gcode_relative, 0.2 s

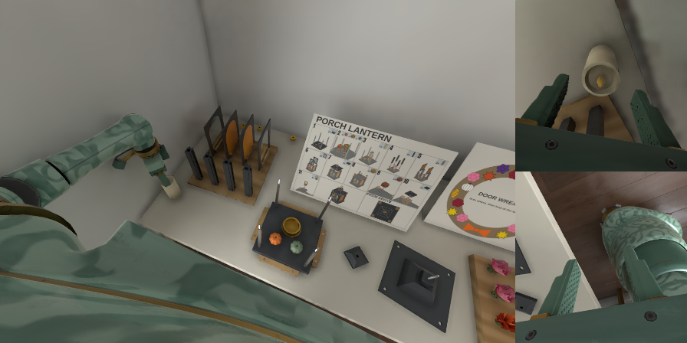R 123 -313 160, 1 -1 -100, -99 12 -1, 48. L 349 488 132, -1 -1 -100, 60 80 -1, 69. Base. Head 24 55. Camera 91 29 756, 52 23 -82, 40 -92 0

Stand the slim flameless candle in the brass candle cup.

T2 G91 G1 X0.5 Y-0.5 Z-20.7
